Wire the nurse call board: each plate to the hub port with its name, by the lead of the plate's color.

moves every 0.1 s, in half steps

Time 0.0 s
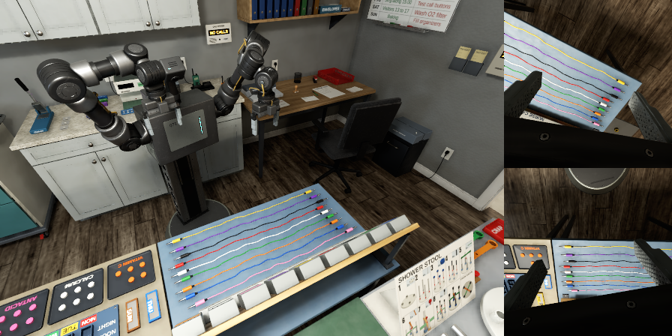C540 R411624452500600500576500565110e354566424 L511637471500600500576500565110e500568536

hold
R500498500 L500498500
R500490500e500490500 L500490500e500490500
R500480500e500480500 L500480500e500480500
R500468500e500468498 L500468500e502468500
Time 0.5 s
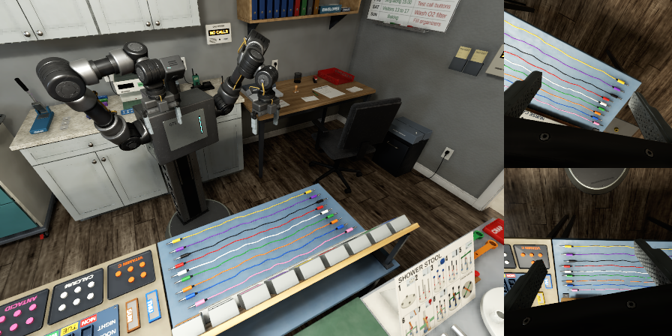C540 R411622452500600500576500565110e354564424 L511635471500600500576500565110e500567536

R498460500e500460498 L498460500e502460500
R500450500e500452502 L500450500e498452500
R500444500e498448508 L500444500e494448500
R500442502e498448510 L500442500e492448498
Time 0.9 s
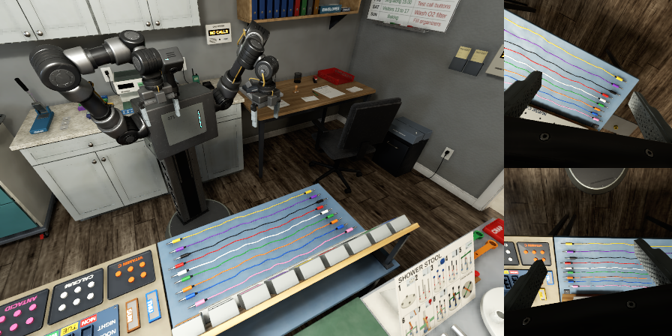C540 R411613452500600500576500565110e353556425 L511626471500600500576500565110e499558535

R500448502e498450504 L498446502e496450500
R500452500e500454500 L500452502e500452500
R500454498e500454498 L500454500e502454500
R500452500e500454500 L500454498e500454500
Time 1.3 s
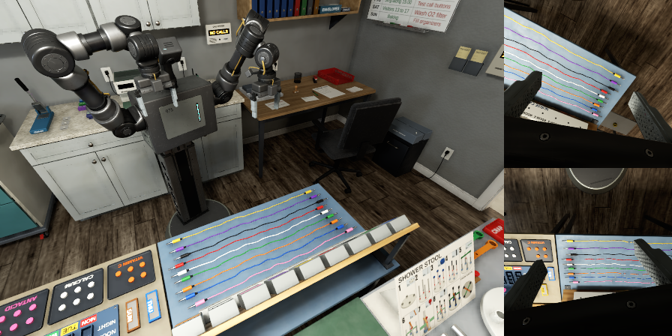C540 R411602452500600500576500565110e353544426 L511614471500600500576500565110e499546535

R500452500e500452502 L500452500e500454500
R500454500e500454498 L500454500e500454500
R500454500e500454500 L500454502e500454500
R500456502e500456498 L500456500e500456500
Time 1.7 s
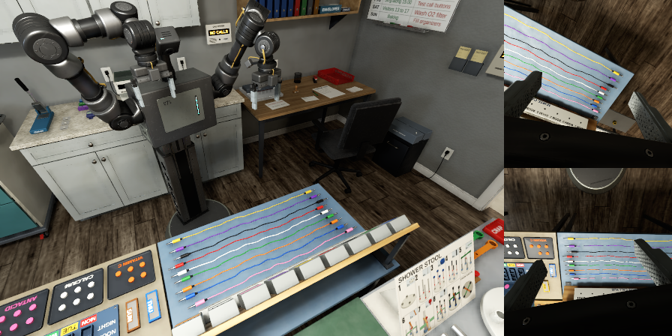C540 R411594452500600500576500565110e353537426 L511606471500600500576500565110e499539535

R500454500e500454502 L500454500e500454500
R500456500e500456498 L500456500e500454500
R500454500e500454500 L500454500e500454500
R500454500e500454500 L500454500e500454500
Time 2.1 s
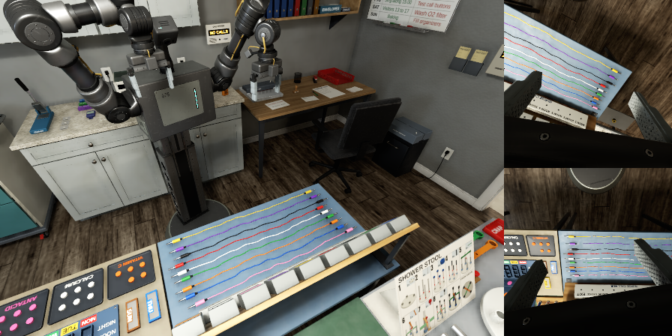C540 R411585452500600500576500565110e353528426 L511597471500600500576500565110e499530535

R500454500e500454500 L500452500e500454500
R500454500e500454498 L500454500e502454500
R500454500e500454498 L500454500e502454500
R500454500e500454498 L500456500e502454500
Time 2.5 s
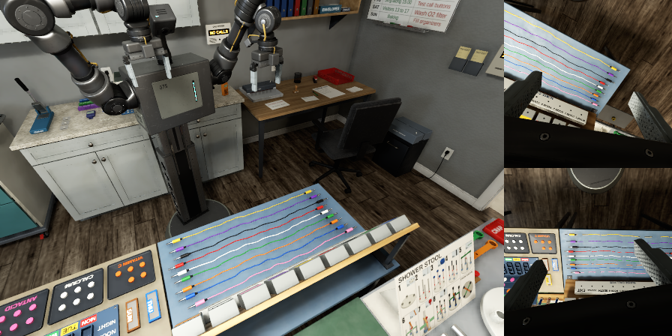C540 R411576452500600500576500565110e353519426 L511588471500600500576500565110e499521535

R500454500e500454498 L500454500e500452500
R498454502e500454498 L500454500e500454500
R498454500e500454498 L498454502e500454500
R500460500e502458494 L498460500e504456502
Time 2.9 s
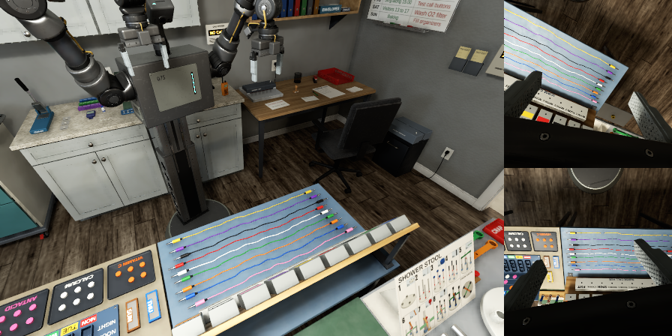C540 R411567452500600500576500565110e353510425 L511579471500600500576500565110e499512535

R500470500e502464490 L500468500e508462502
R500480500e502474492 L500478500e508474500
R500490500 Le504488500
R500496500
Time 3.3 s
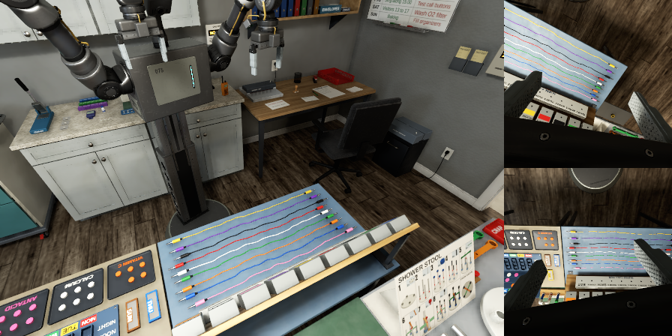C540 R411563452500600500576500565110e354504424 L510575471500600500576500565110e500506536

hold
L500498500
hold
hold
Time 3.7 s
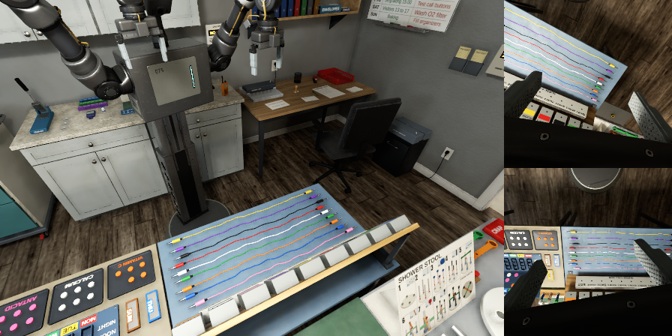C540 R411562452500600500576500565110e354504424 L511575471500600500576500565110e500506536

B501500502
B504500509
B508500521
L504500500 B513500534
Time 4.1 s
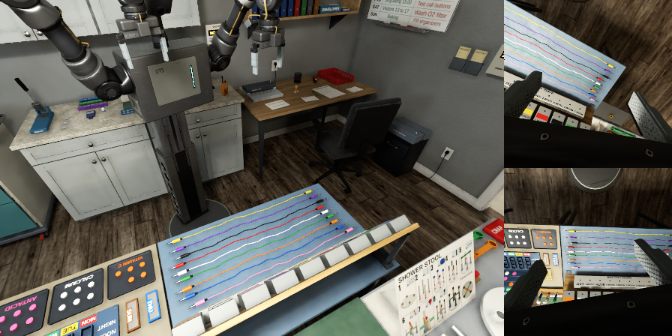C540 R413562451500600500574500567110e357504422 L512574473500600500574500567110e501506537

R508500498 B517501546
L508502502 B521501556
B524501565
B527502570
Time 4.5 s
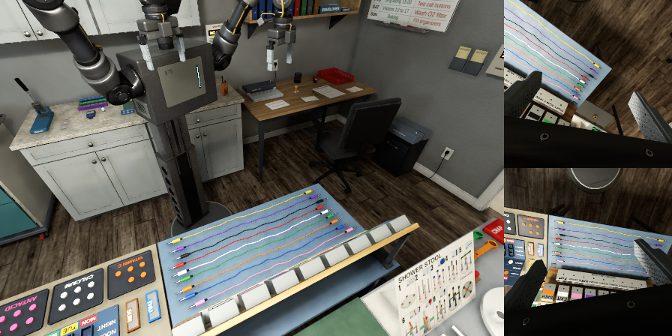C540 R431562449500600500563500577110e379504412 L526575486500600500563500577110e504506548

B529502577
R500500504 L500498504 B531502581
B531502581
B532503583
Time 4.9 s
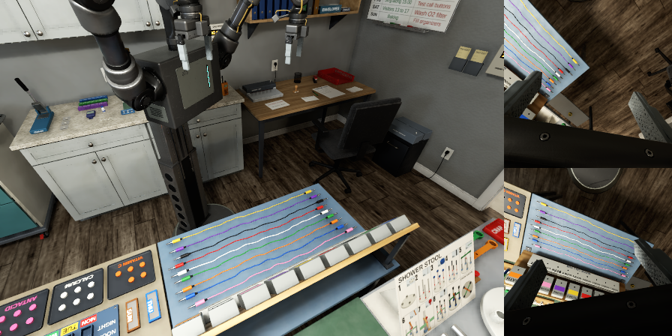C540 R457562452500600500544500590110e415504404 L541575509500600500544500590110e506506564

B531503581
B529502576
R498498502 B527502569
B525502564
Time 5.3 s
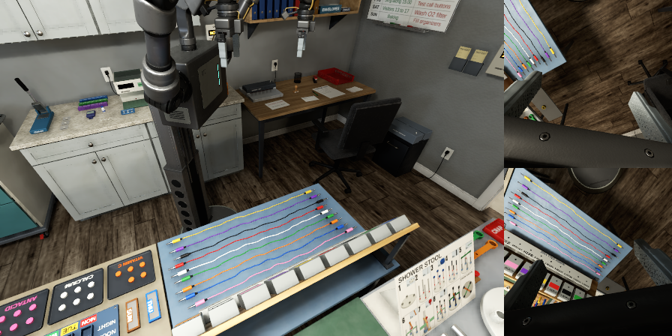C540 R482563460500600500523500597110e451504404 L551575535500600500523500597110e504506581

L496498498 B521502555
B517501545
B513501534
B508501522
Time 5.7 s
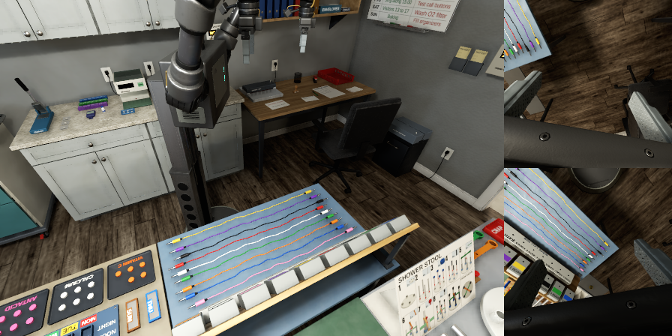C540 R496562468500600500510500600110e473504408 L554575551500600500510500600110e502506590

R494498496 L496498496
L496498494 B502501498
B505501486
B509500474
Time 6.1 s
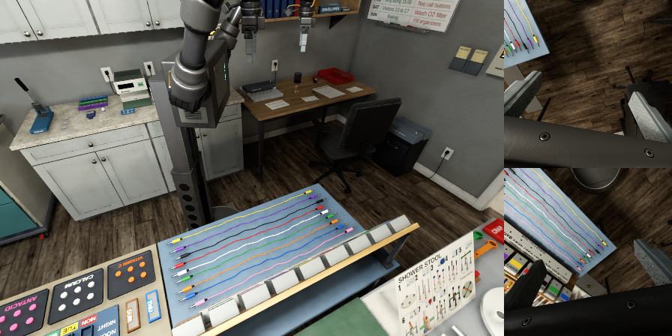C540 R496562467500600500510500599110e474504407 L555574550500600500510500599110e506506588

R504502496 B513500462
L508502496 B516500452
B519500443
L502500496 B522499433
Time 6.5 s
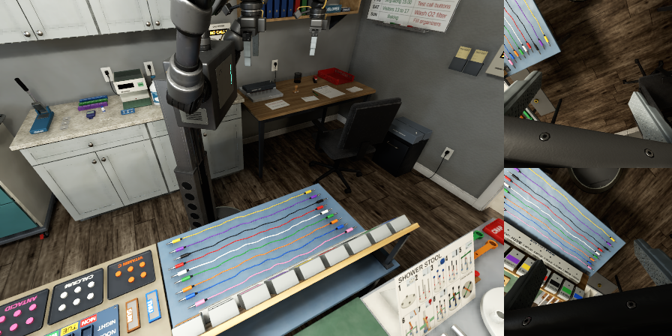C540 R498562459500600500521500598110e468504402 L566575534500600500521500598110e518506579

L498498496 B524499425
B526498419
R498500496 B528498415
L500500496 B529498413
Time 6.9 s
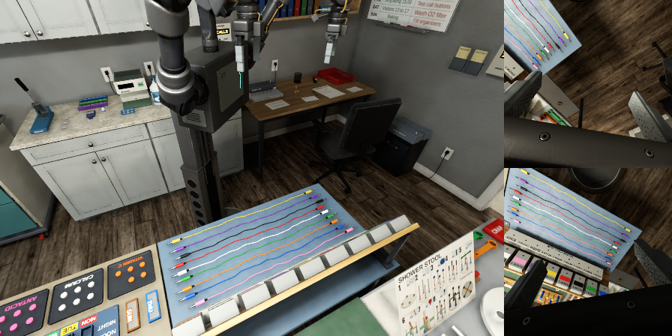C540 R495562444500600500542500591110e455504394 L577574503500600500542500591110e541506557

B529498412
B529498410
B529497412
B527498417
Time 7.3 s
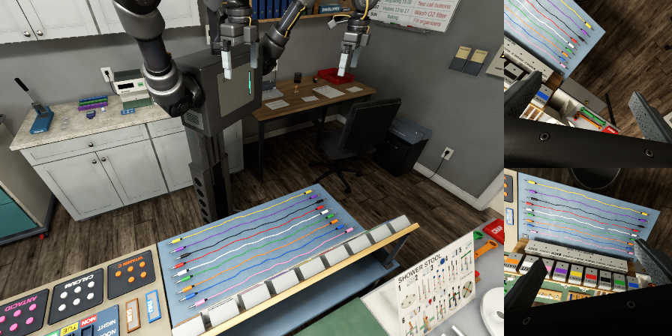C540 R489562427500600500562500578110e438504389 L584575465500600500562500578110e561506526

B525498424
B523498432
B521498438
B517499449
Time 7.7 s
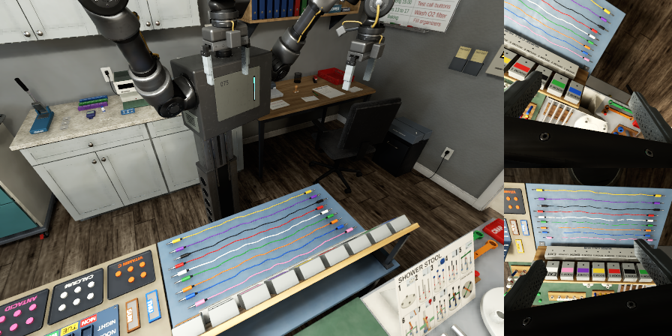C540 R481562415500600500576500565110e423504388 L581575433500600500576500565110e571506498

L500500506 B514499459
B510499471
R500498504 L500498506 B507499482
hold
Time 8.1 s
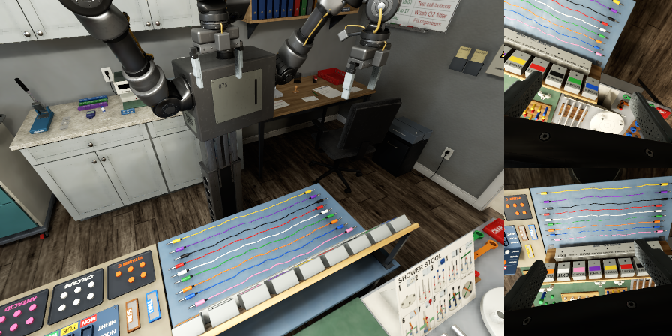C540 R476562410500600500582499557110e416504389 L577575419500600500582500557110e574506485

L502498506
R502500504
hold
hold
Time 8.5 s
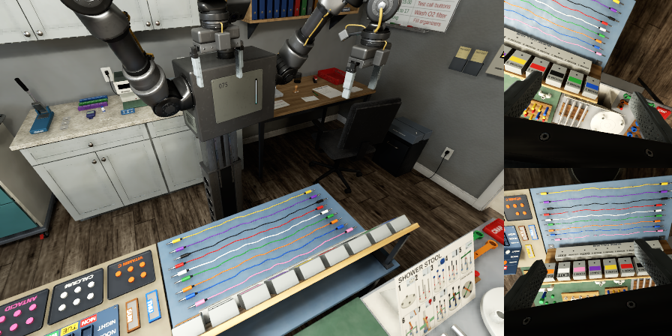C540 R477562411500600500582500557110e417504389 L578575420500600500582500557110e574506485

hold
hold
hold
hold
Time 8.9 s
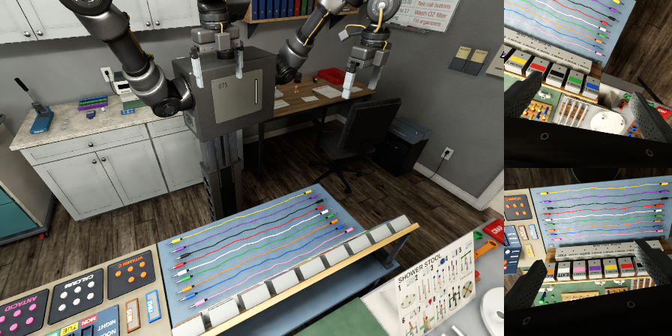C540 R476562410500600500582500557110e417504389 L578575419500600500582500557110e574506485

R502500500500502500460 L500502502500502500460 B500500500
R512508488502514500460e500502496 L502516502500508498460
R523520471504530498460e502504494 L506536504500514498460
R537532455504548496500e502506492 L510558504500524496460
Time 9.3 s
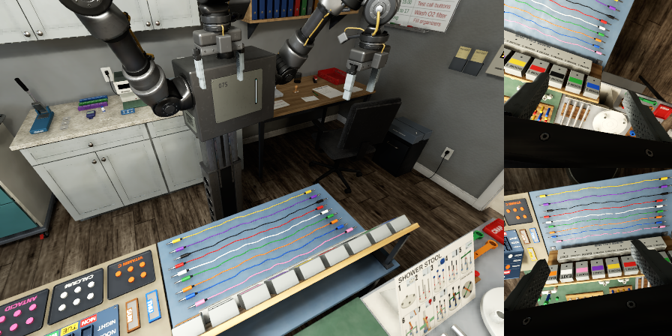C540 R478564408500600501587499549095e417505388 L578577420501600500585499553086e576507485

R549542443506562496460e506506488 L514572506500530494460
R551550437506570496460e519514474 L514580508500534494460
R549554437506572498460e529526457 L514582508500534496462e556542495
R545558437506572498468e533538449 L514580508500534496500e554546491
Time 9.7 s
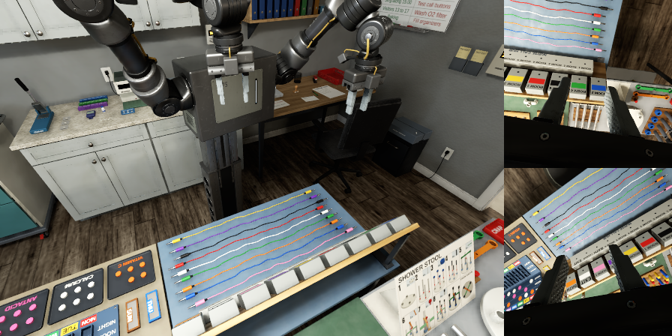C540 R488573397503600504600496507045e420507383 L581592421504600499594496534036e584513485

R543562437506572498500e531534457 L514580508500534496500e544542491
R539566437506570500500e525530463 L512580508502532496500
R533566439504570500500e527532463 L512580508502532496500
R529570439504570500500e529540455 L510578510502532496500e540548481
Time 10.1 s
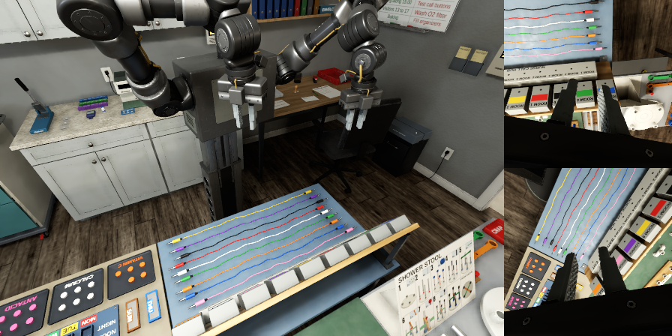C540 R496587383506600506589497454027e428516373 L584610423507600499599493509027e594523482

R527574441504570502500 L512580510502532496500e544556481
R523578441504570502500 L514580508502532496500
R521580442502572504500 L516582508504532496500
R515584444502572504500 L512580508504532496500
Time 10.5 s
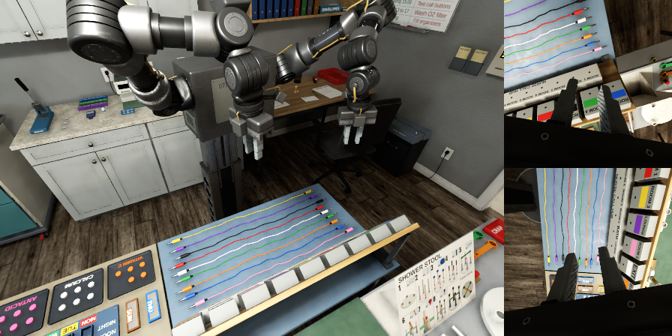C540 R500601373507600506563501422027e432524366 L586624424509600499599490490027e599531479

R511586446500570504500 L510580508504532496500e532558477
R505588450500570504500 L510578508504532496500e532562479
R503590450500570504500 L512578508504530498500e526558479
R501592452498570504500 L514580510504530496500e522556480
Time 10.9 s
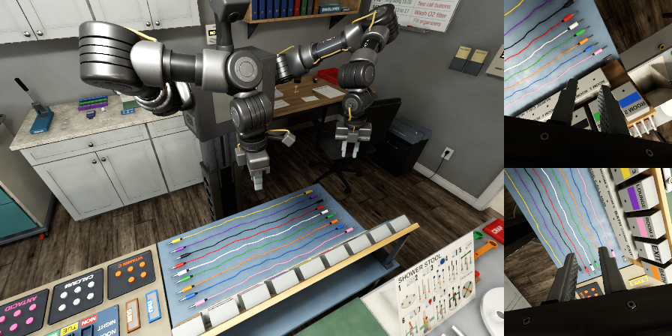C540 R502618363506600504519503402027e437535358 L588640426512599500594489468027e604542474

R495594452498570504500 L514580508504530496500e526566481
R491594454496570504500 L512580508506532496500e522568480
R483598456496570504500 L514578508506530496500
R479600458494570504500 L512580508506530494500
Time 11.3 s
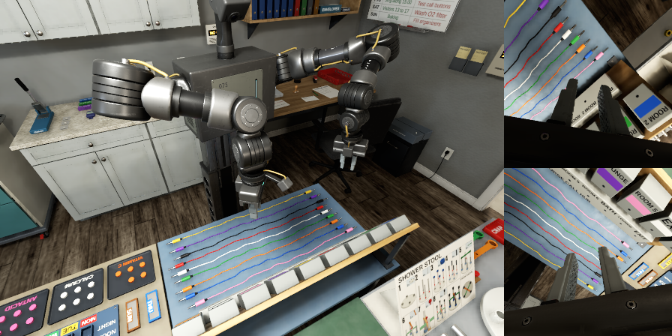C540 R501637354503600500472501404027e440548352 L591656427514599501585488449027e608554470

R475602461494570504500 L512580508506530494500e516572482
R469602465492570504500 L512578508506530494500
R465602467492570504500 L514580508506530494500
R459604469490570504500 L514580504508530494500e506572484
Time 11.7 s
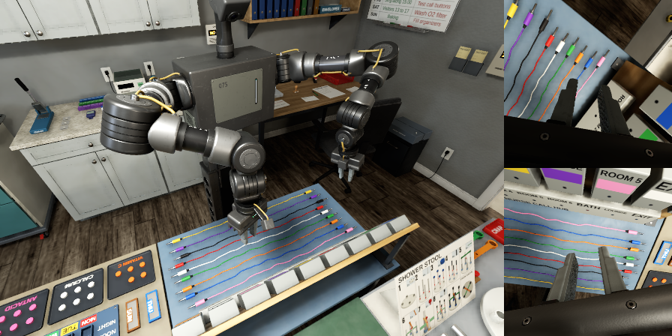C540 R495657346499600495431496428027e440562347 L594672429518598502573488432027e611568466

R455602471488570504500 L514578500508530494500e502576482
R449604473486570504500 L514578496508530492500
R445602475484568504500 L516578492508530492500
R440602479482568502500 L516578486508530490500e487570476
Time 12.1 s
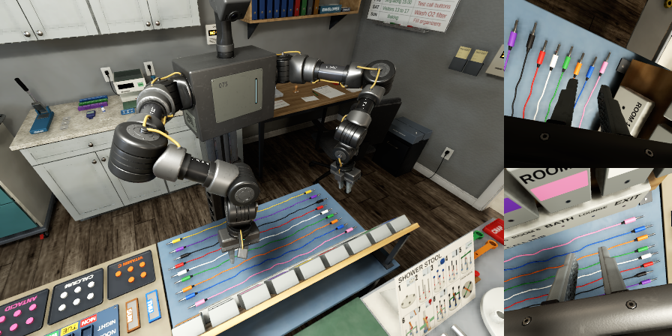C540 R486678341492599489406489468027e440577345 L597687428523597503557489418027e610581462

R436600483482568502500 L518576480508532490500e483574476
R432598485480566500500 L517574476510532490500e479572474
R426596488478566500500 L519572470510532490500e475570475
R422592492476564501500 L519570464510530490500e469566471
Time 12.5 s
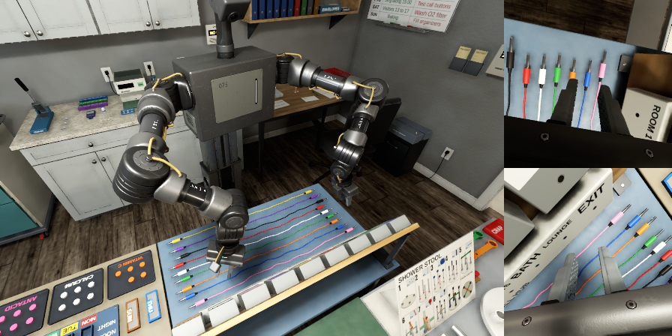C540 R472697338484597481402487514027e437592344 L600702423530595504537492408027e606595457

R418590496474562499500 L519568462510532488500e465566471
R416586498472560497500 L519566458510532488500e459566469
R416582500472558497500 L519564460510532488500e459568475
R430564502476546497500 L515552468510526490500e466558483
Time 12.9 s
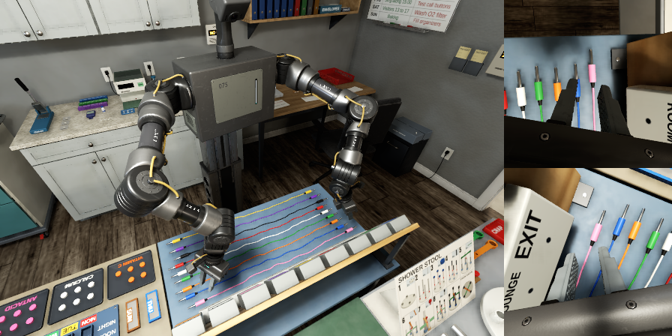C540 R456714337476593472416494554027e432606345 L604715415538592504516497401027e598608451

R448544503482532498500 L512536478508518492500
R472520503490516498500 L506518488504510496500
R490506502 L502506496
hold
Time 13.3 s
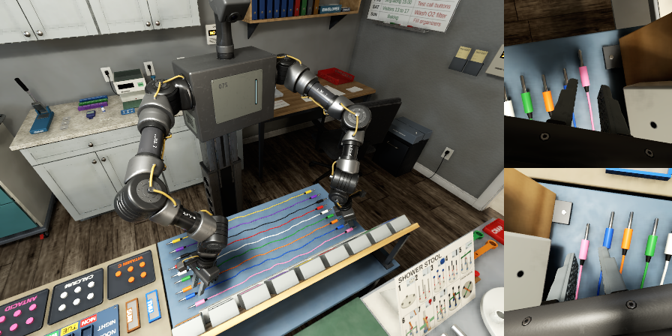C540 R449720337472591468425500566027e430611346 L606720412542591504507501400027e595614449

R502500502500500500500
hold
hold
R502516494494500506500 L506516500500500492500
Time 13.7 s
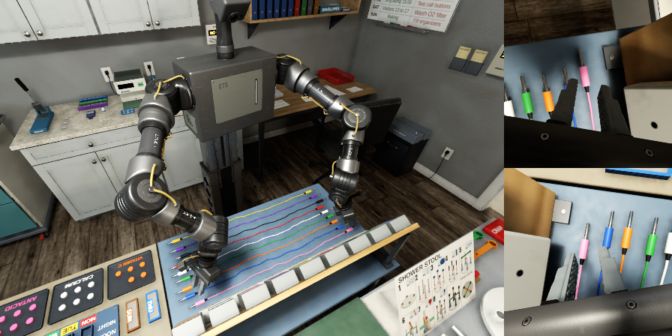C540 R449720337472591468425500566027e430611346 L606720413542591503507500400027e595614449

R504534488488500510500e534542517 L512534500500500486500
R506554484484500514500e547570531 L514554502500500478500e458564493
R506560482482500516500 L518560502499500474500e448576495
R506558486482500516500 L514560504501500474500
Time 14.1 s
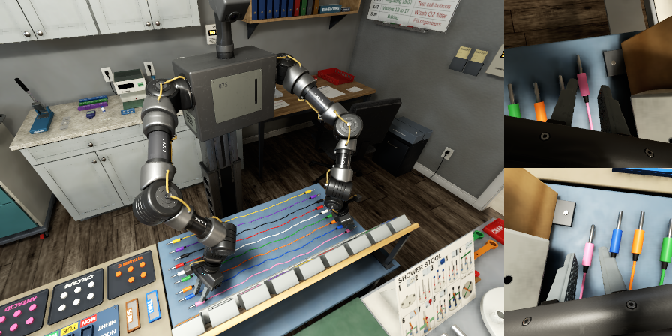C540 R450729334465585461425500567027e438622351 L608729413553585504507500400027e587624448

R504548490482500514500 L510550502501500476500
R500536494486500512500 L504536502502500482500e452552497
R498522498490500508500 L500522502500500488500e470538503
R500510500 L502510502500500494500e486520504
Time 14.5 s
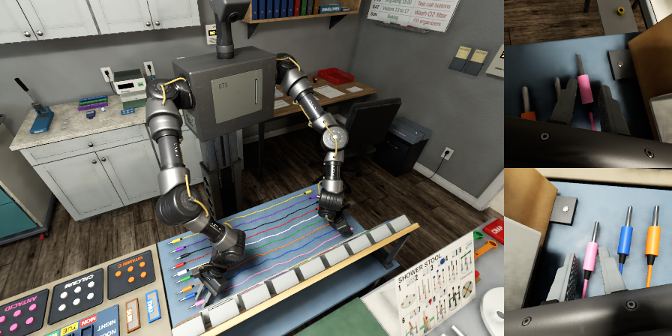C540 R450737332458577453426500567027e447632358 L610737413563577505508500400027e578635447

hold
R500500500
hold
hold
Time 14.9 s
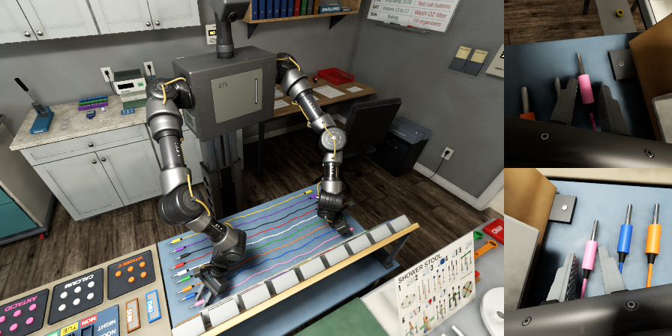C540 R450738333457577452426500567027e448632359 L610738413564577505507500400027e577635447

R500500500500500500473 L500500500500500500473
hold
hold
hold
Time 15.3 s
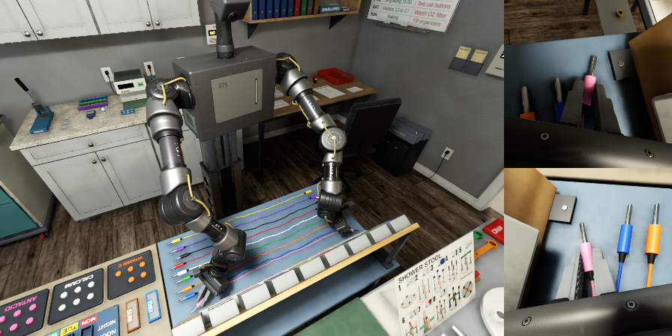C540 R450738333457577452426500567013e448632359 L610737413564577505508500400013e577635447

hold
hold
R502492500502498500500 L496488498500502500500
R504476502506496498500 L490466494500504502500
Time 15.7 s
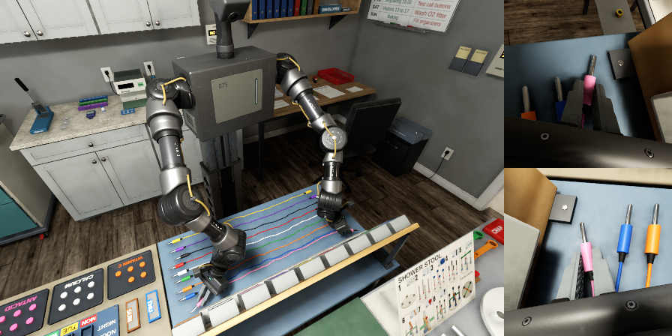C540 R451737333458577453425500566012e447632359 L609736413564577504507500400013e577635447

R508460504514490496500 L468446487498508508500
R512450510522482492500 L434440479498516516500
R520446514528476487500 L405444472498524522500
R524442517530474485500 L393450466499528526500
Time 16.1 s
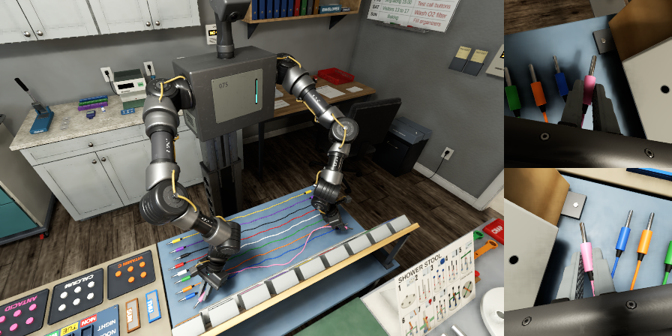C540 R454727335468586460417495556012e440622351 L596725408555583496495498400013e585626446

R528444521528472483500 L393460466499530526500
R531446523524472481500 L397466468497532526500
R533448523522470482500 L403470470497534526500e514468496
R535446523520468480500 L407470468495536526500e514468496
